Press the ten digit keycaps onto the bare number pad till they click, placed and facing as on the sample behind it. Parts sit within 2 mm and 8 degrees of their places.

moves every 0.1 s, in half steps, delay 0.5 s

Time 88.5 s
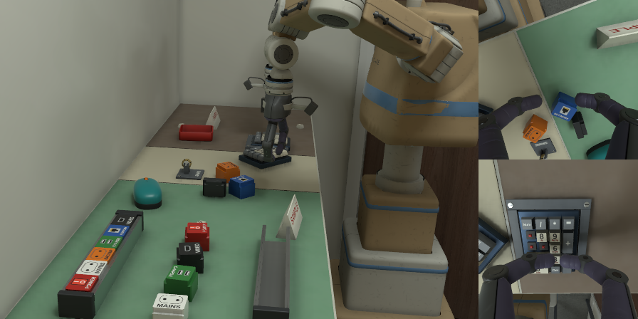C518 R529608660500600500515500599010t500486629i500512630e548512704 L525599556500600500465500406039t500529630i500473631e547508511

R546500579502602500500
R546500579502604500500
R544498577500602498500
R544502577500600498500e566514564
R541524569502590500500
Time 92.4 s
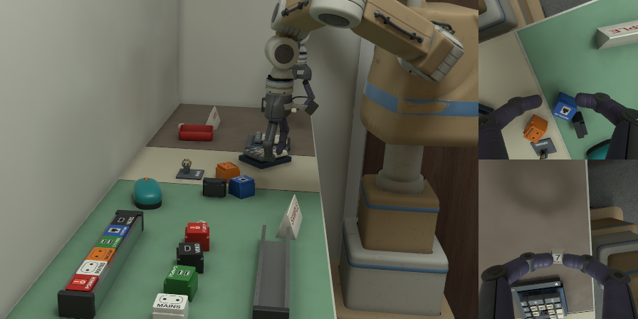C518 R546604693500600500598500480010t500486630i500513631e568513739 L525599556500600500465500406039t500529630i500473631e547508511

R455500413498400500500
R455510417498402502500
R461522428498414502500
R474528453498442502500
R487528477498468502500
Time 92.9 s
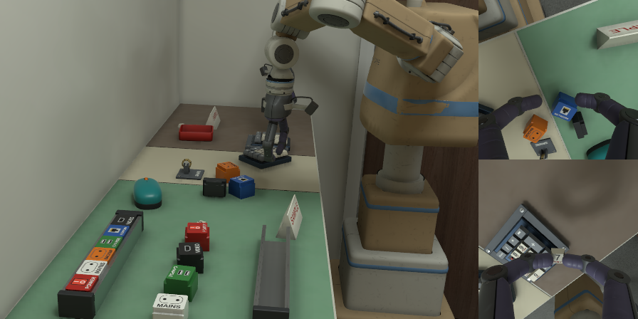C518 R533603669501600500573499568010t500486630i500513631e553510716 L525599556500600500465500406039t500529630i500473631e547508511

R498516496
hold
hold
hold
hold
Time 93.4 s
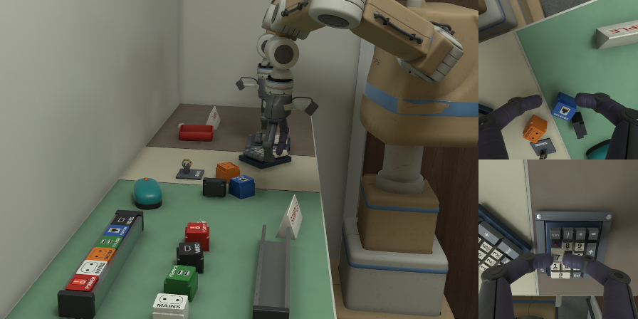C518 R523608650501600500509500600010t500486630i500513631e546512693 L525599556500600500465500406039t500529630i500473631e547508511

hold
hold
R502496504
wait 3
R504506500500502500500
R504516500500504500500
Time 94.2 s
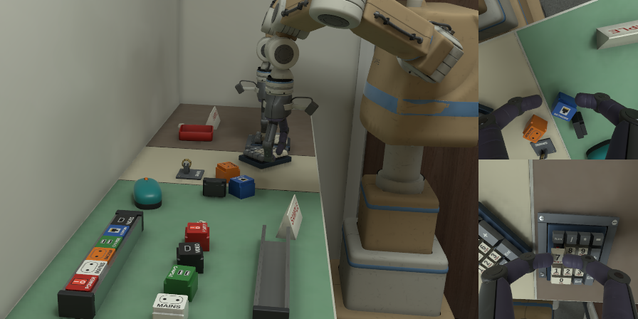C518 R523610650500600500507500600010t500486630i500513631e546514693 L525599556500600500465500406039t500529630i500473631e547509511

R504518500
R502516502
R502512502
R502508502
hold
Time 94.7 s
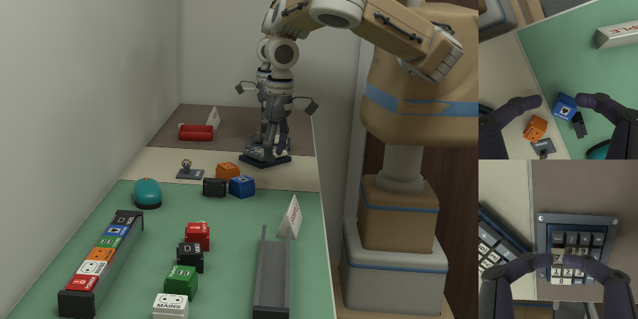C518 R523611650500600500508500600010t500486630i500513631e545514693 L525599556500600500465500406039t500529630i500473631e547508511

hold
Rt500504498i500493497
R502496502t500501499i500498499
R502494502t500499500i500501500
Rt500498500i500502500
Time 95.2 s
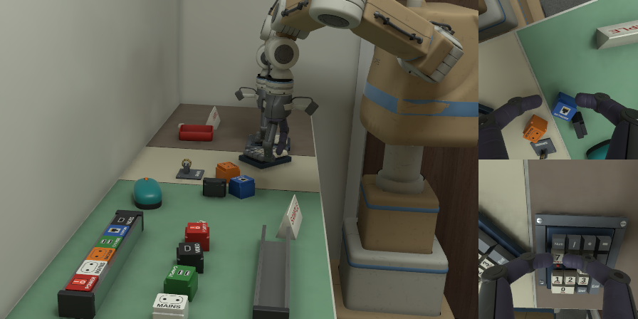C518 R523615649500600500509500600010t500486630i500513631e544517692 L525599556500600500465500406039t500529630i500473631e547508511

R504494503e501494496
R504492503t500505500i500495500
Ri500495500
R502494502i500495500
R502496502t500504500i500495500
R502500502t500503500i500495500
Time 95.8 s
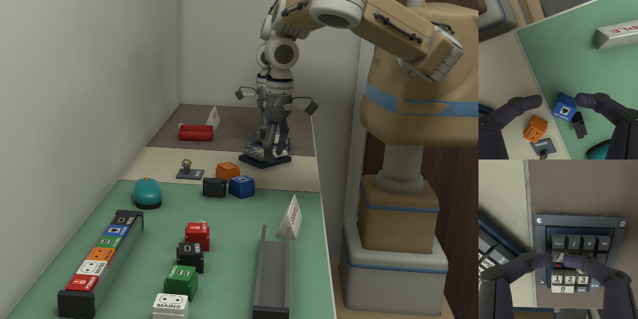C518 R523614649500600500509500600012t500485630i500513631e545517692 L525599556500600500465500406039t500529630i500473631e547509511

R502508502t500503500
R502512502i500499500
R502512502t500503498i500495497
R502518502t500506496i500489493
R502520502t500510494i500483490
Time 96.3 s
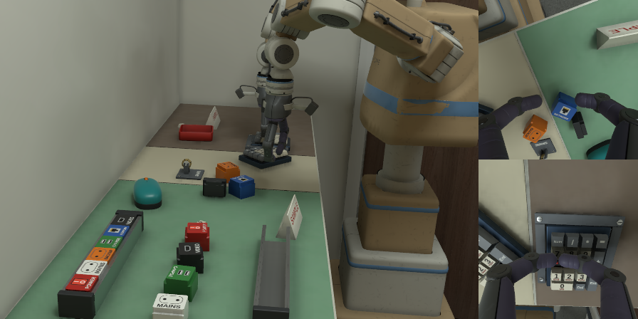C518 R523614650500600500509500600000t500492630i500507631e545515692 L525599556500600500465500406039t500529630i500473631e547508511

R504518503i500484491
R504518503
hold
hold
R504496503t500506497i500486494
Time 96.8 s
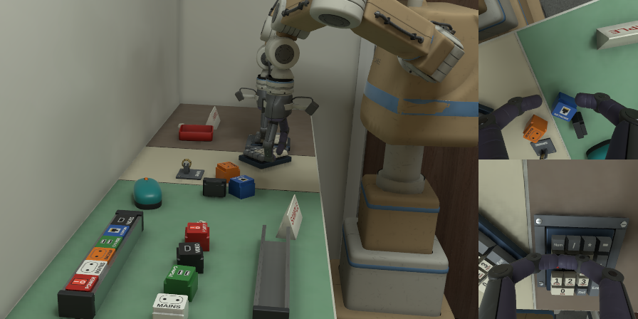C518 R523616649500600500509501600000t500494627i500505628e545517692 L525599556500600500465500406039t500529630i500473631e547508511

R502476504t500499501i500497499
R494454503500494500500t500490503i500510502
R480440502500482500500t500488503i500514502
R448450502500458500500t500490501
R418466502500440500500
R420480502500444500500
R444490503500458502500
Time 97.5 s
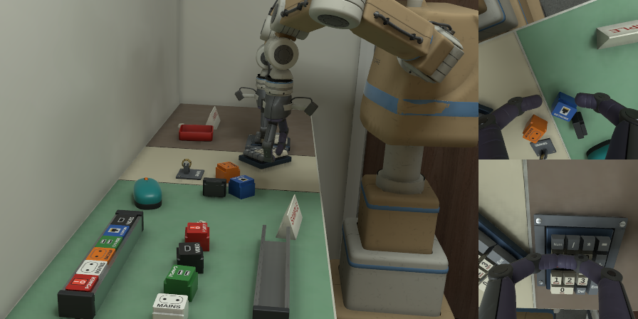C518 R523614650500600500509500600000t500493628i500504629e545516692 L525599556500600500465500406039t500529630i500473631e547509512

R472496503500478502500
R492498503500492502500
hold
hold
hold
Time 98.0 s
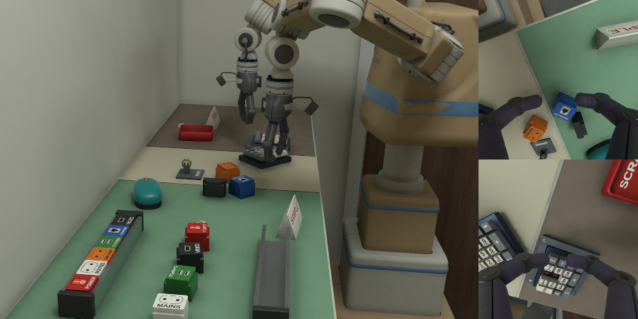C518 R507604650501600500471500596020t500481630i500518631e547511684 L525599556500600500465500406039t500529630i500473631e547508511

B502503506
B506508517
B511514530
B515520542
R502498498 B518525552
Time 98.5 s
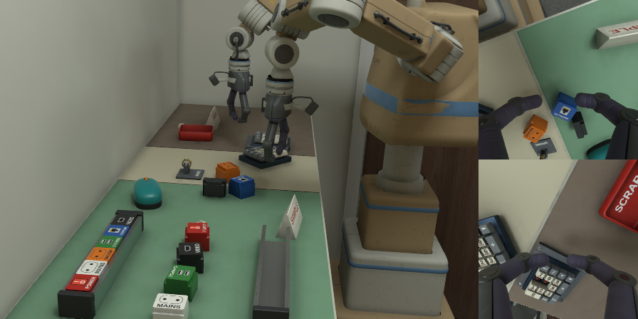C518 R503603650500600500461500592021t500480630i500518631e547511681 L525599556500600500465500406039t500529630i500473631e547508511

B521530561
B524534568
B525537574
B526538576
B526538577
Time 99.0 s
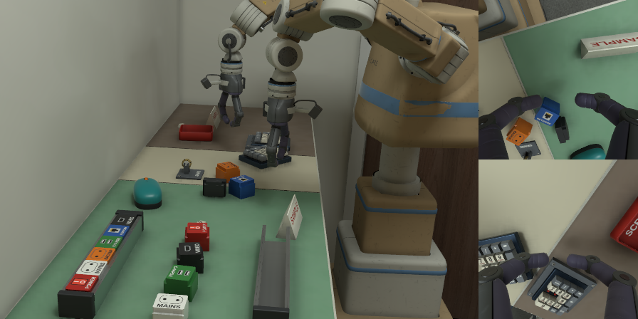C518 R496604636500600500454500589021t500481630i500518631e537512670 L526599544500600500473500404039t500529630i500473631e551509501

B526538578
B525537574
B524534568
B521530561
B518525552
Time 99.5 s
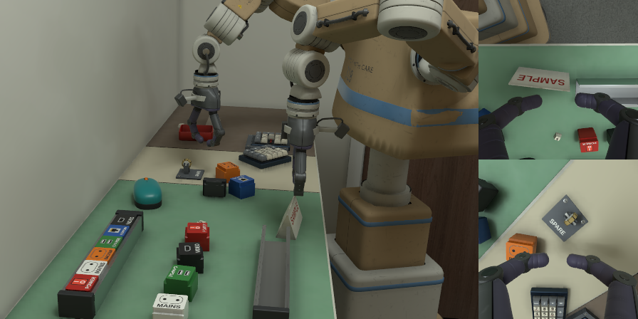C518 R482603581500600500431500572021t500481630i500518631e510511621 L536599502500600500501500400039t500529630i500473631e576508464

B514520541
B510515530
B506508518
hold
hold
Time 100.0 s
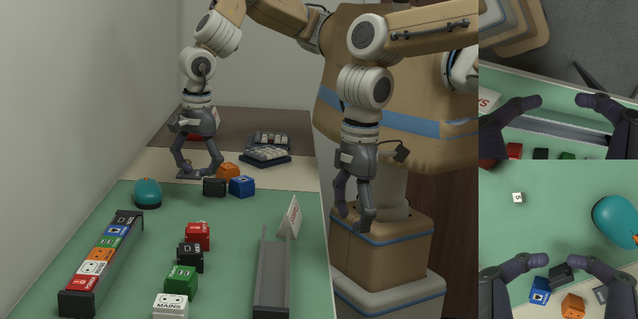C518 R483603535500600500416500554021t500481630i500518631e500511585 L554599470500600500525500403039t500529630i500473631e597508445

hold
hold
hold
hold
hold
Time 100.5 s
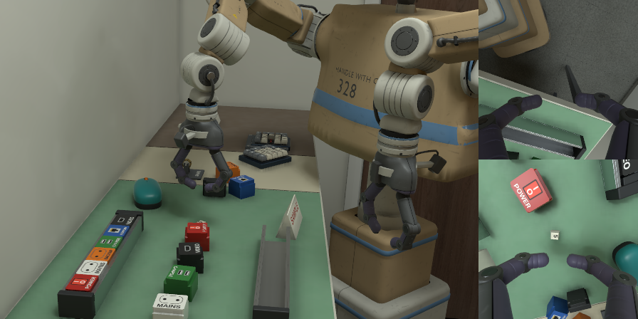C518 R486603516500600500411500546021t500481630i500518631e499511569 L563599459500600500534500406039t500529630i500473631e608508439

R502524498500502500500e499530488
R505552491500506500500e497556478
R505564491500506500500e497562478
R503556496e498554484
R502534500e499538490
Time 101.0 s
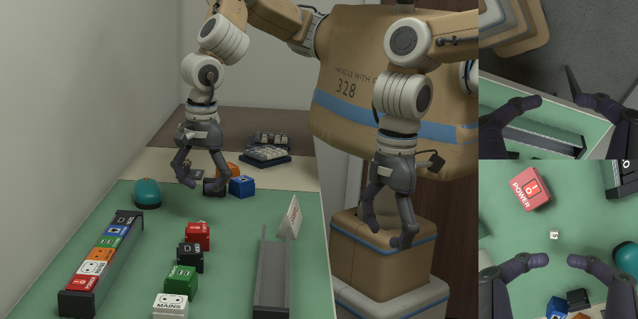C518 R486603516500600500411500546021t500481630i500518631e499511568 L563599459500600500534500406039t500529630i500473631e608508438

R502510502
hold
hold
hold
R501508506
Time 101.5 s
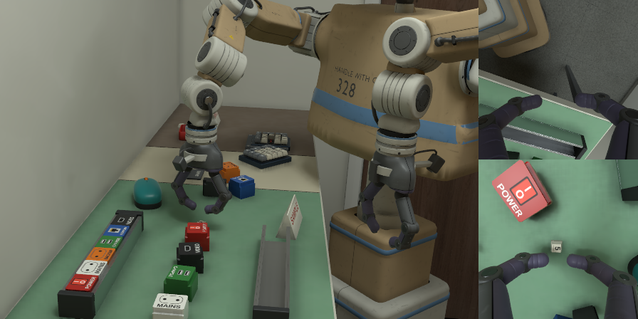C518 R486616514500600500413500549021t500481630i500518631e498522565 L563599459500600500534500406039t500529630i500473631e608508439

R501516506498498500500
R501516506
R500510504t500506500i500495500
R502504502
R502502502t500505500i500495500
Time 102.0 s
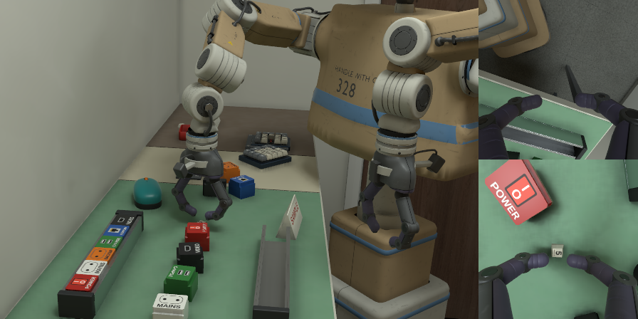C518 R487617514500600500413500549021t500481630i500518631e498524564 L563599459500600500534500406039t500529630i500473631e608508439

Rt500503500i500495500
Rt500500501i500495500
Rt500499499i500497498
Rt500502498i500494496
Rt500504497i500493495
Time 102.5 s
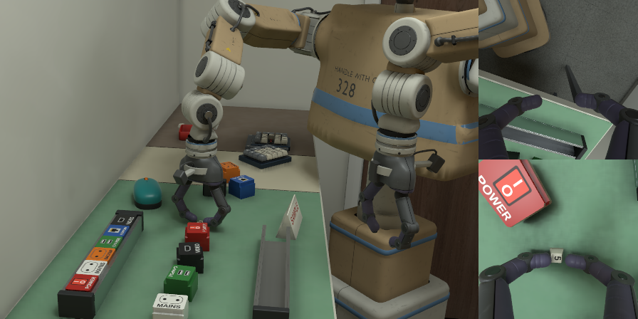C518 R487621514500600499412500548014t500485630i500515631e497526565 L563599459500600500534500406039t500529630i500473631e608508439

hold
Rt500506497i500493497
hold
R501494506
R503470512500498500500
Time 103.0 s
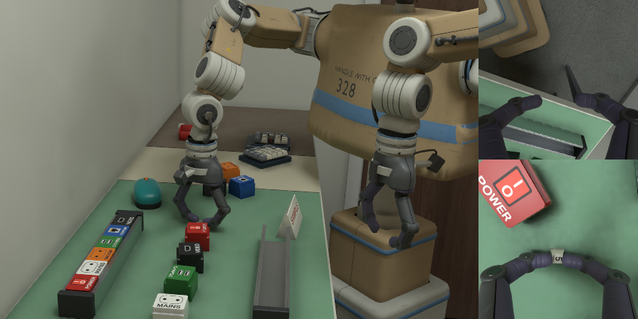C518 R486621514500600499412500548010t500485630i500512630e497527565 L563599459500600500534500406039t500529630i500473631e608508439

R509440523500494500500
R520420550500484500500
R530418579500472500500
R539444606502462500500
R548478623502458500500
R548494625502456498500
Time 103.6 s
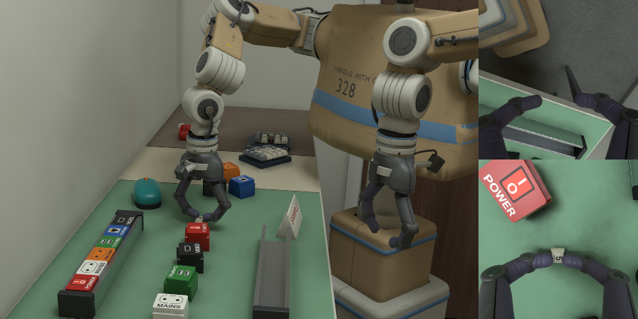C518 R487617515500600499412500547010t500486630i500512631e497525566 L563599459500600500534500406039t500529630i500473631e608508439

R544498611502460498500
R532500581502472498500
R520500550502482498500
R511498525
R505498509
